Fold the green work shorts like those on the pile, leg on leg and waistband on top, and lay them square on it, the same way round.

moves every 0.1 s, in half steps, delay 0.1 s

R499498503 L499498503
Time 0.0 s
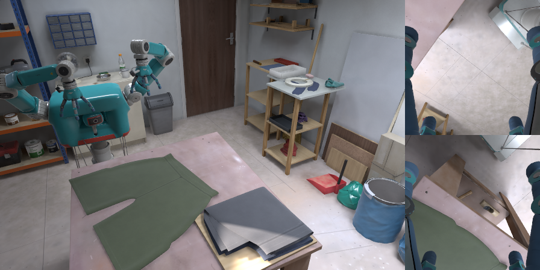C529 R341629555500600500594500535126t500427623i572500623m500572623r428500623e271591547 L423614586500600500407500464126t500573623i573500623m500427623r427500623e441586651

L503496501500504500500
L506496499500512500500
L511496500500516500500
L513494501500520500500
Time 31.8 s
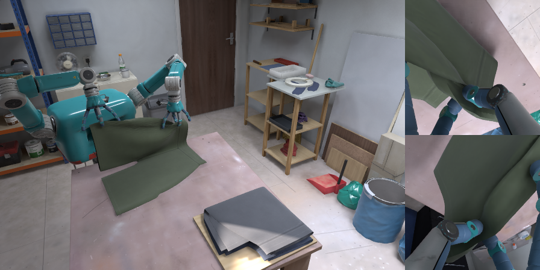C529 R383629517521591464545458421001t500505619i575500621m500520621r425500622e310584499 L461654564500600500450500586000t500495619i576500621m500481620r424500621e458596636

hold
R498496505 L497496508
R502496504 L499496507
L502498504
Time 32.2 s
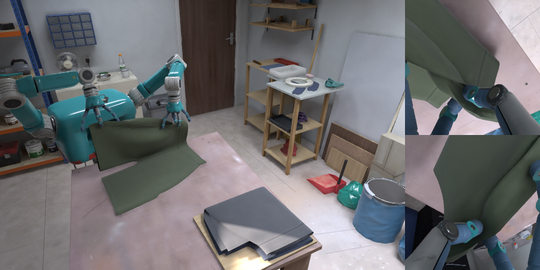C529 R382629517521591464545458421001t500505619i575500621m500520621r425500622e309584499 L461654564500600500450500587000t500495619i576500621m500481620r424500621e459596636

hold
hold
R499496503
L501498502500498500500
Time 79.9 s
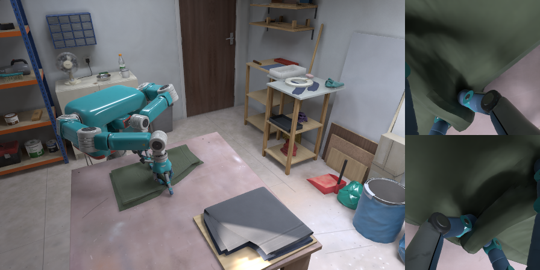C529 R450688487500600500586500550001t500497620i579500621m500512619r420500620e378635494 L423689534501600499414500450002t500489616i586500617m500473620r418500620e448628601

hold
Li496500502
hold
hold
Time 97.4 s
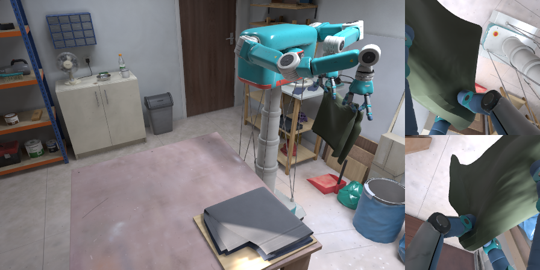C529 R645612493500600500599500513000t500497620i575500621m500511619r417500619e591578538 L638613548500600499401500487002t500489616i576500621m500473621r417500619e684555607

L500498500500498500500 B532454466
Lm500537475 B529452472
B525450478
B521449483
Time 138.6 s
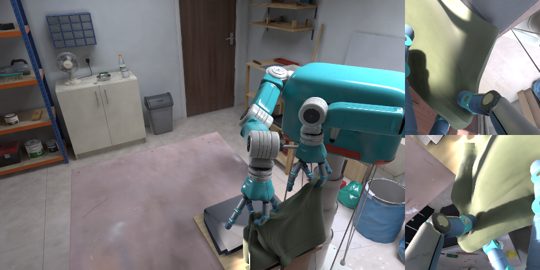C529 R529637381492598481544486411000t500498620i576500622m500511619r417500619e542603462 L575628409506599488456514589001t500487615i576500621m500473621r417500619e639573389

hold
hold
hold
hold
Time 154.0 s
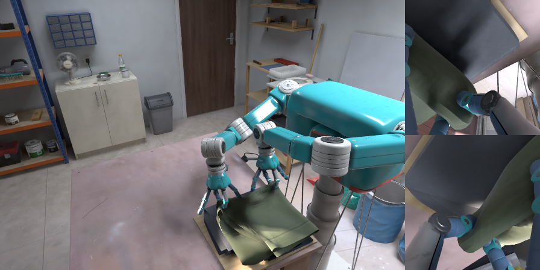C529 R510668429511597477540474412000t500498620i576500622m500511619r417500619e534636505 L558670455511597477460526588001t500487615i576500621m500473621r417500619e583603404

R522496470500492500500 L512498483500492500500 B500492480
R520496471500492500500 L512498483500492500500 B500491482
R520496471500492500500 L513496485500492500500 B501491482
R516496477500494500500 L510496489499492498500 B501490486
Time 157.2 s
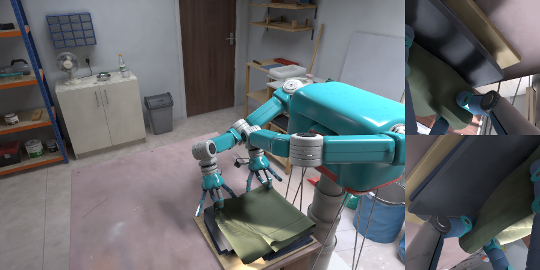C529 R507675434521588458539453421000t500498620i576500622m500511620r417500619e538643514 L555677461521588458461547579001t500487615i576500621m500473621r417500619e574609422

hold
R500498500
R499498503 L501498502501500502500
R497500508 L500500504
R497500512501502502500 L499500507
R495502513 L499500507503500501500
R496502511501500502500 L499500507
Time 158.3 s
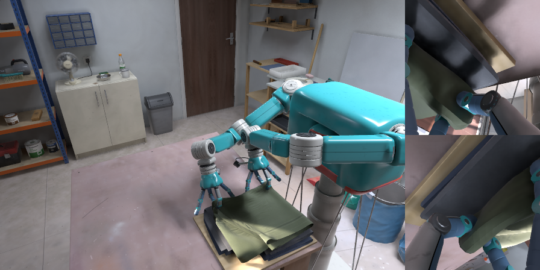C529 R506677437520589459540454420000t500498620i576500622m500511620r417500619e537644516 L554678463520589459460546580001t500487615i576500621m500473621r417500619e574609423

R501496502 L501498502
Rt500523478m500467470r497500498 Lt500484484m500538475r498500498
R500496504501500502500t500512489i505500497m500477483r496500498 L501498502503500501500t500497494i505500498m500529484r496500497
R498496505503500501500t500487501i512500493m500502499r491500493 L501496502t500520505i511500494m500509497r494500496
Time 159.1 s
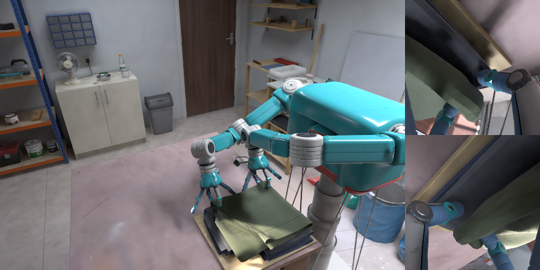C529 R505676439519590461540457419048t500469623i591500612m500531622r407500611e537643517 L553678464519590462459543581049t500530623i593500612m500467623r409500613e574609422

R499494507t500497500r497500497 L500492504t500504500m500498500r497500497
R497494508505502502500 L500494504504500500500i502500498r495500495
R497494508 L500492504505500502500t500499500i502500498
R499494507503500503500 L500492504503500503500t500499500i502500498
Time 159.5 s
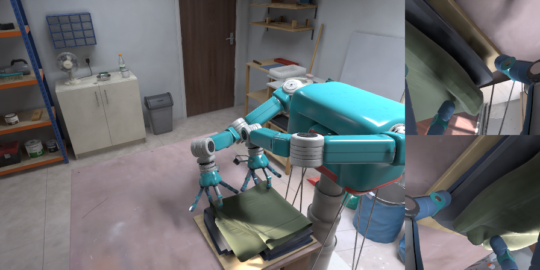C529 R504676440517592464540460418060t500463623i596500608m500537623r407500611e536642517 L553677465518592465459539582061t500538623i592500612m500463623r409500613e574608421

R501496506505498502500 L500492504503500503500i504500496
R499496507505500502500 L500494504503500503500
R499494507503500503500 L499494503505500502500
R499494507503500503500 L500494504
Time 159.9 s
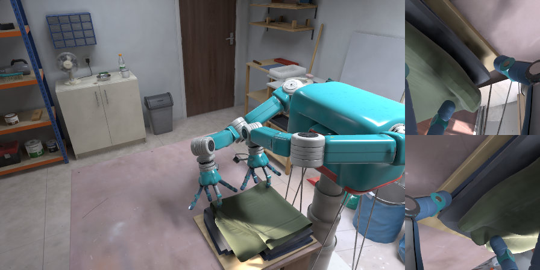C529 R504675441516593467541463417060t500463623i596500608m500537623r407500611e536641517 L553676465516593467458537583060t500537623i592500612m500463623r408500612e574607420

R501496506 L500494504503500501500
R500496504503500501500 L500494504503500501500
hold
R501496502 L502496499
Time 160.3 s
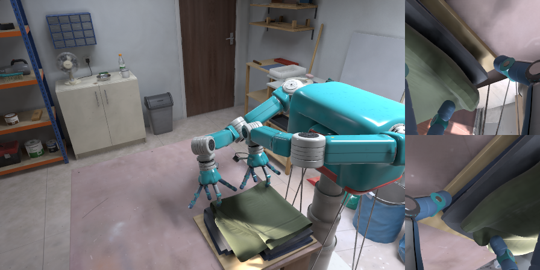C529 R503675443515594469542466416060t500463623i596500608m500537623r407500611e535641517 L552675466516594470458534584060t500537623i592500612m500463623r408500612e574607419

hold
hold
R497494508503500503500 L498496510503500503500
R493492514509500505500 L493496519507500506500
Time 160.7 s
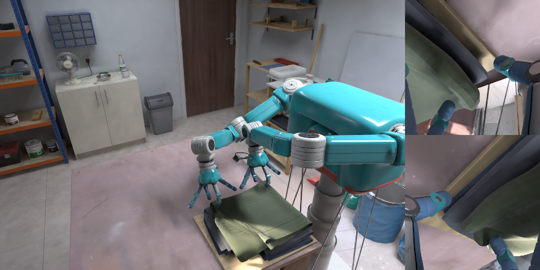C529 R503675443515594469542466416060t500463623i596500608m500537623r407500611e535641517 L552675466516594470458534584060t500537623i592500612m500463623r408500612e574607419

R491490519511500506500 L491494524512500508500
R492490521514500507500 L489494525512500508500
R492488521514500507500 L491492524514500507500
R492488521514500507500 L491492524515500509500
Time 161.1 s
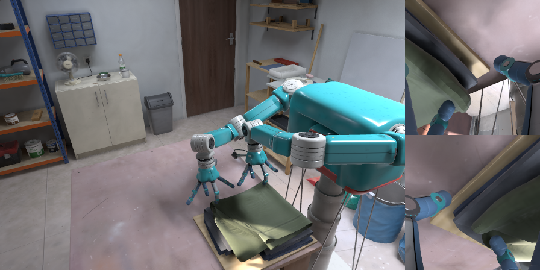C529 R501674447511597477543474413060t500463623i596500608m500537623r407500611e534639518 L550675471511597477457526586060t500537623i592500612m500463623r408500612e574607419

R492488521514500507500 L492492521515500509500
R493488519514500507500 L493492519514500507500
R494488516514500507500 L494492516511500506500
R497490512511500506500 L497494512510500507500
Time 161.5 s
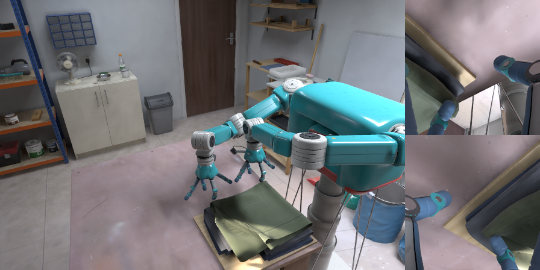C529 R499672452506599488544487411060t500463623i596500608m500537623r407500611e533635517 L547673476505599488456513589060t500537623i592500612m500463623r408500612e574607417

R499492507 L499496507506500504500
hold
hold
hold
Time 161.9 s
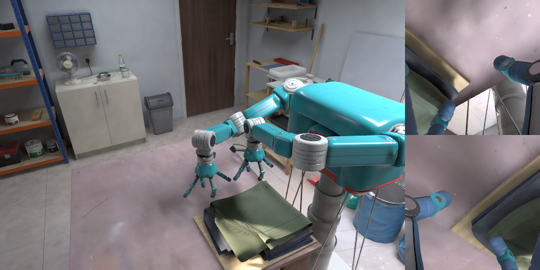C529 R498671453504600492544491411060t500463623i596500608m500537623r407500611e533634517 L547673477503600492455509589060t500537623i592500612m500463623r408500612e574607417

R503476503503498501500t500495500m500504500 L504474498503506501500t500504500m500496500
R505452506505496502500t500487500m500513500 L505450496505512502500t500513500m500487500
R506436508506496504500t500480500m500521500 L504438494505514502500t500520500m500479500
R506436508506496504500t500476500m500526500e485454505 L504438494505514502500t500525500m500474500
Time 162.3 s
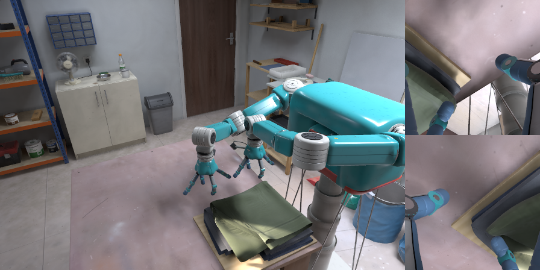C529 R498665454503600495546494411076t500455623i596500608m500544623r407500611e532630517 L547667476502600494460506592076t500545623i592500612m500456623r408500612e574603413

R506438508506496504500t500478501m500525500e483446510 L504438494507514501500t500522500m500475499
R505442511506496504500t500487500e486452508 L506442493507516501500t500513500m500483499
R509450509505496502500t500492499e492462510 L507450490505518502500t500508499
R509458511e490466511 L507460490503520501500
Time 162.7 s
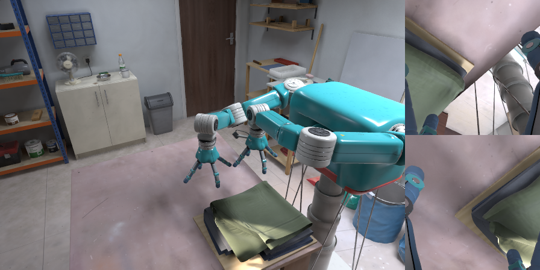C529 R499652456500600499549499413126t500431624i596500608m500572623r407500611e529620519 L548654475500600499471501596126t500570624i592500612m500428623r408500612e575597409

R509464511502496499500e491470515 L506464489500522500500t500502500
R509466511500496500500e490470518 L508464488500526500500
R510464513500496500500e491470519 L509462487500528500500
R510464513500496500500e491466519 L509462487500528500500
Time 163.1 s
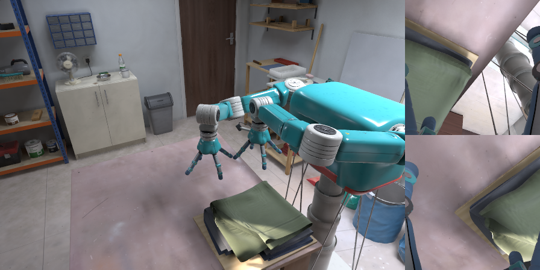C529 R501646458500600500550500414126t500427623i596500608m500573623r407500611e527615521 L548648473500600500486500599126t500573623i592500612m500427623r408500612e576595406

R513464514500496500500e492468517 L509464487500528500500
R513466514500496500500e493468519 L512464483500528500500
R513464514500496500500e494464520 L513464481500528500500
R513466514500496500500e496466520 L513464481500530500500e502494490
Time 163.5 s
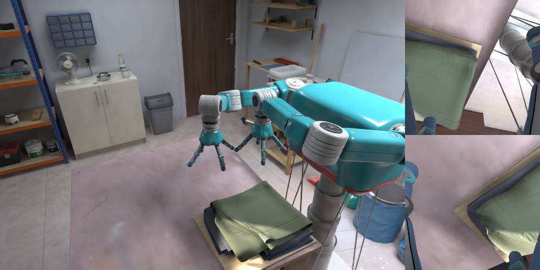C529 R503639460500600500553500415126t500427623i596500608m500573623r407500611e525608525 L550640469500600500507500600126t500573623i592500612m500427623r408500612e578591403

R513464514500496500500e497466519 L515464480500530500500e509484481
R516466515500494500500e497464519 L514464478500530500500e510486478
R516466515e498464521 L518466477500532500500e510490478
R516466515500496500500e500464520 L518466477500532500500e511492475
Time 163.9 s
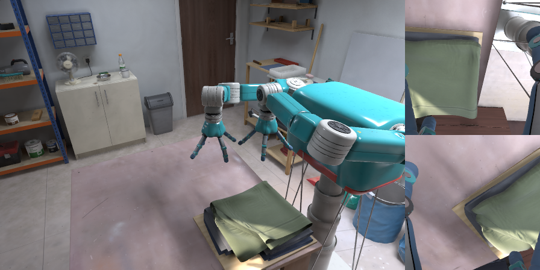C529 R506631464500600500556500417126t500427623i596500608m500573623r407500611e525598530 L553632464500600500532500595126t500573623i592500612m500427623r408500612e580588397

R516470517500496500500e500464520 L520468476500532500500e512488477
R518470516500494500500e502464519 L519468474500532500500
R518470516500494500500e505464520 L523470472500532500500e516480473
R518474516500496500500e505464520 L523472472500532500500e523470472
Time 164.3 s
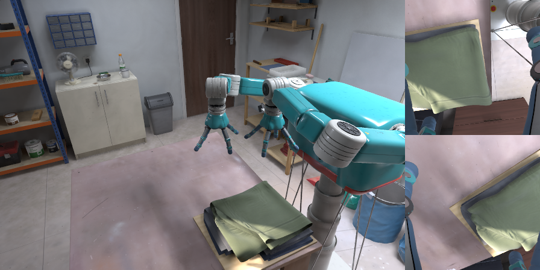C529 R509626466500600500559500419126t500427623i596500608m500573623r407500611e525593534 L557627459500600500551500586126t500573623i592500612m500427623r408500612e582586393

R518474516500496500500e506464517 L524472471500532500500r498500498
R520474515500494500500e506468519 L524474470500532500500
R520476515e504476518 L525476467498530501500r496500496e522484470
R520480515500496500500e503486516 L525478467498530501500e528474470
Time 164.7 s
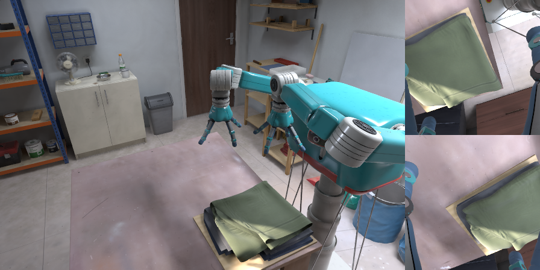C529 R512621470500600500562500421126t500427623i596500608m500573623r407500611e526585538 L561621453500600500570500571126t500573623i592500612m500427623r408500613e586582387

R520480515500496500500 L525480469500530500500e527482468
R520482515500496500500 L527482468500530500500
R520482515500496500500 L526482466500530500500
R520486515500496500500e505484515 L526484466499530498500e526492471
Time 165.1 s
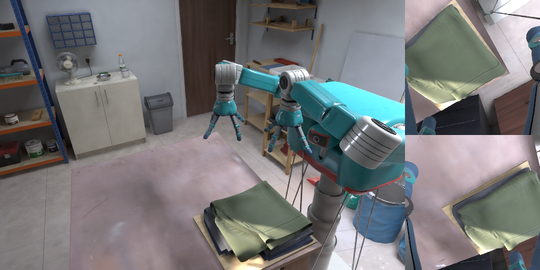C529 R516617473500600500564500423126t500427623i596500608m500573623r407500611e527582542 L566617446499600500584500554126t500573623i592500612m500427623r408500612e592579380

R522486514500496500500e507478516 L527486468499528498500e534482469
R522486514500496500500e507480515 L529486467500526500500e533488470
R521488512500496500500e504488514 L529488467500526500500
R518490511500496500500 L526490466500526500500
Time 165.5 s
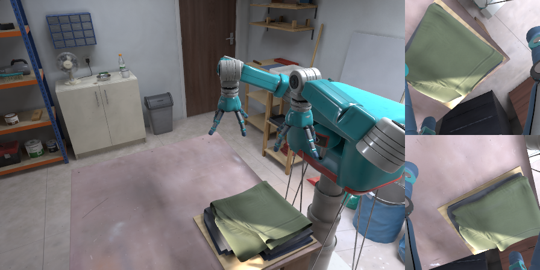C529 R520614476500600500566500425126t500427623i596500608m500573623r407500611e528579545 L572615438500600500594500534126t500573623i592500612m500427623r408500612e598577373

R518492511499496498500 L525490469500526500500
R521492512500496500500 L525492469500524500500e532496473
R521494512500496500500 L526492471500522500500i502500498r498500498e539486474
R520494511 L526494471500520500500e537490475
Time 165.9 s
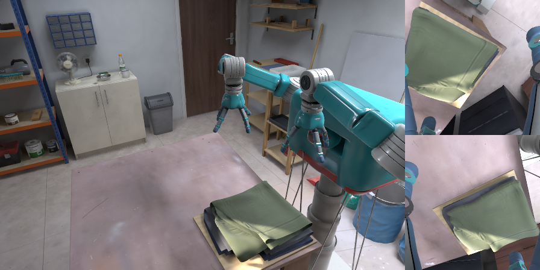C529 R524613478500600500568500427126t500427623i596500608m500573623r407500611e528578548 L577613431500600500599500516126t500573623i592500612m500427623r408500612e604578367

R518494510502498499500 L524496471500520500500
R516494510502496499500 L521496473500520500500i502500498r498500498
R516496510500496500500 L521496473498518501500
R515498509 L520496476498516501500
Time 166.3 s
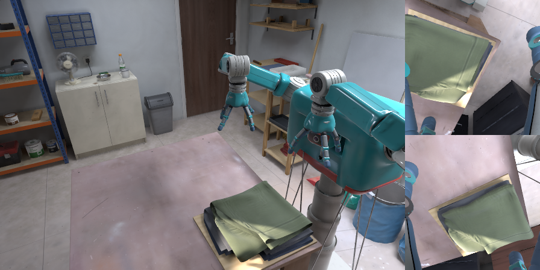C529 R528612480500600501570500429126t500427623i596500608m500573623r407500611e528577550 L582613425500600500600500500126t500573623i591500613m500427623r409500613e611577362

R511498506 L514498487500510500500i504500497r496500497
hold
hold
Li503500497r497500497
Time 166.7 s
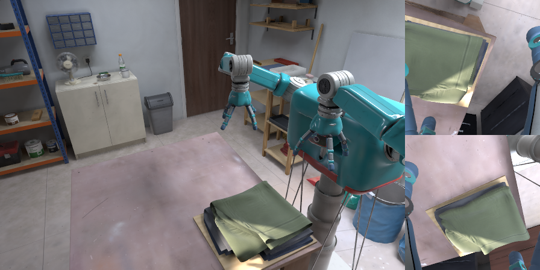C529 R530613481500600500571500429126t500427623i596500608m500573623r407500611e528577551 L585612422500600500600500493126t500573623i593500612m500427623r407500612e614579359

R500498500500498500500 Li503500497r497500497
R490498492496494502500 L502496499i503500497r497500497
R476498485492490506500
R469498481488488508500
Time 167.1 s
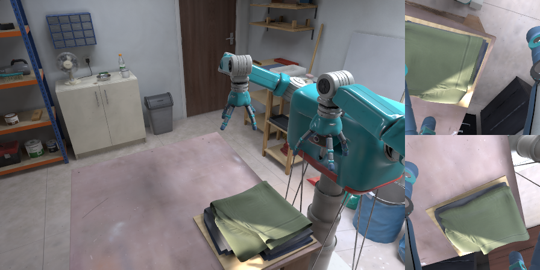C529 R529613480500600499572500431126t500427623i596500608m500573623r407500611e528577551 L585612422500600500600500493126t500573623i593500611m500427623r407500611e614579359

R469500479488486508500
R466502478488484508500
R462504475485484507500 L503498501
R460506474484484507500
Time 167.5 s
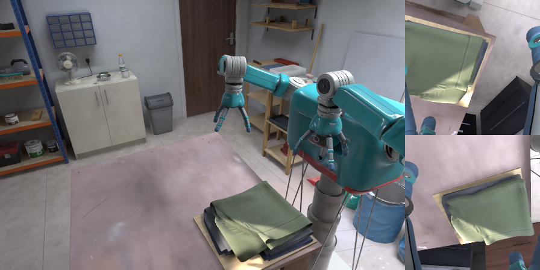C529 R520613475494599489580498440126t500427623i596500608m500573623r407500611e527581550 L585612422500600500600500493126t500573623i593500611m500427623r407500611e614579359

R459508472484482509500
R460508470483482512500
R459510468483482510500e495516498
R458514466483480510500
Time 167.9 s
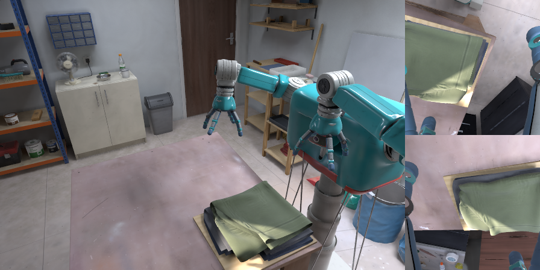C529 R511616468490597476587497451126t500427623i596500608m500573623r407500611e526585550 L585612422500600500600500493126t500573623i593500611m500427623r407500611e614579359

R457516467483478510500
R458518466481478511500
R458520464481480511500
R458522464481480511500
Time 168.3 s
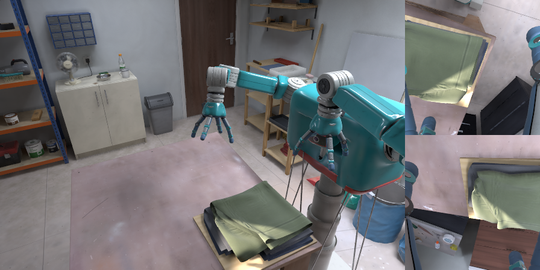C529 R501620461488592462594498466126t500427623i596500608m500573623r407500611e524591548 L585612422500600500600500493126t500573623i594500611m500427623r406500611e614579359

R459522463481478511500
R459522463481478511500
R462524464481480511500
R462526464481480511500
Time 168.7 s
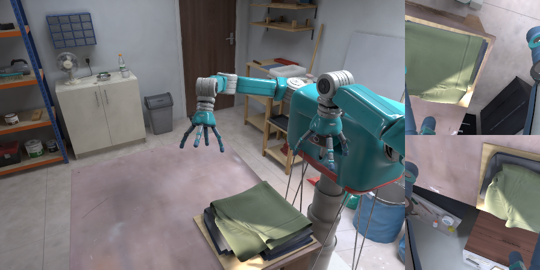C529 R493624453489586450598501480126t500427623i596500608m500573623r407500611e523597546 L585612422500600500600500493126t500573623i594500611m500427623r406500611e614579359

R464528464482480513500
R466532465483480512500
R469536466483480510500 Li503500497r497500497
R471540465483482510500
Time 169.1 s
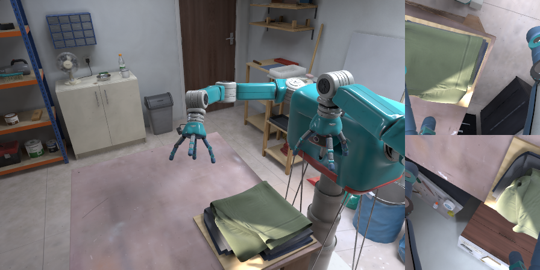C529 R485631445490577437600508494126t500427623i596500608m500573623r407500611e522606541 L585612422500600500600500493126t500573623i594500611m500427623r406500611e614579359

R474542466483482510500
R476542467484482509500
R477542469486484508500
R478542470486486508500
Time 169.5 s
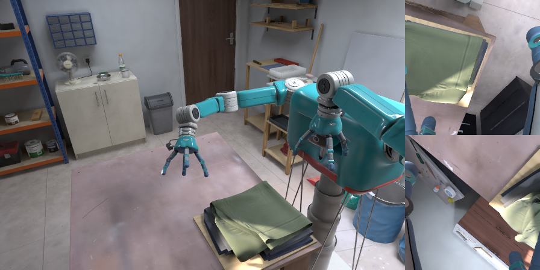C529 R478642436496568427599515508126t500427623i596500608m500573623r407500611e524617531 L585612422500600500600500493126t500573623i594500611m500427623r406500611e614579359

R481540473488486508500
R484538474488486508500
R487532477490488507500
R493518485
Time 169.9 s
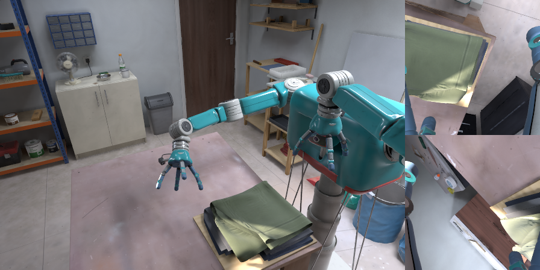C529 R474649431500561421597520516126t500427623i596500608m500573623r407500611e527621522 L584612422500600500600500493126t500573623i594500611m500427623r406500611e614579359

R498504496
hold
hold
hold
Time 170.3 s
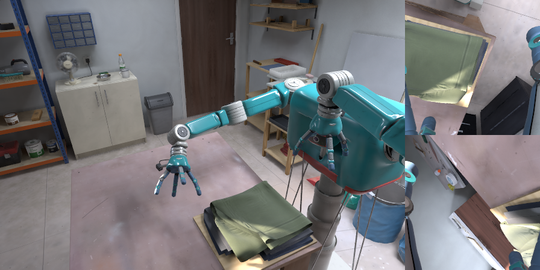C529 R473652429501560420596522518126t500427623i596500608m500573623r407500611e529620517 L585612422500600500600500493126t500573623i594500611m500427623r406500611e614579359

hold
R508480512504504498500
R513464525507508497500
R519456533511512495500e474488569
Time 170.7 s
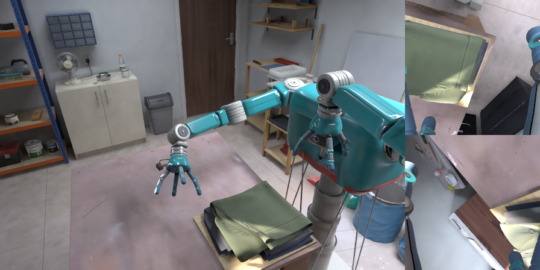C529 R473651430501561420596522517126t500427623i596500608m500573623r407500611e528620519 L585612421500600500600500493126t500573623i594500611m500427623r406500611e614579359

R521456532512512492500e481474559
R524454533512514492500
R525454537515514493500
R526450539515514493500
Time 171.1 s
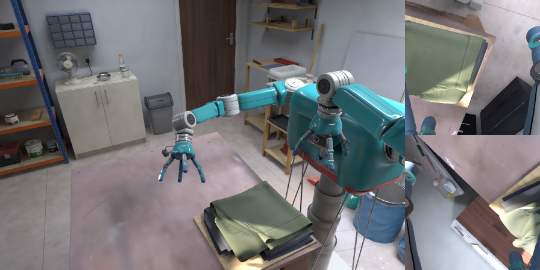C529 R477643437496567426598516509126t500427623i596500608m500573623r407500611e524616533 L585612422500600500600500493126t500573623i594500611m500427623r406500611e614579359

R527448540514516492500
R531452539516516491500
R533454540517516490500
R536458541518518492500
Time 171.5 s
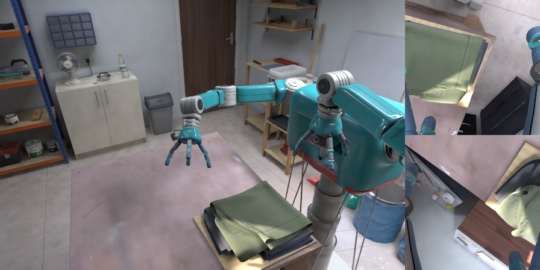C529 R483633446492575435599510499126t500427623i596500608m500573623r407500611e522608542 L585612422500600500600500493126t500573623i594500611m500427623r406500611e614579359

R537462543518518492500e502456530
R540464541517518490500e504452523
R540466541519520489500e506456517
R542468540519520489500
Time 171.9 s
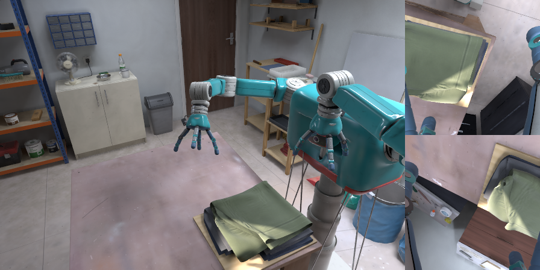C529 R490625455489584446599504487126t500427623i596500608m500573623r407500611e523598548 L585612422500600500600500493126t500573623i594500611m500427623r406500611e614579359

R543468542520520491500
R545468541520518491500
R545468541517518490500
R546472538517518490500
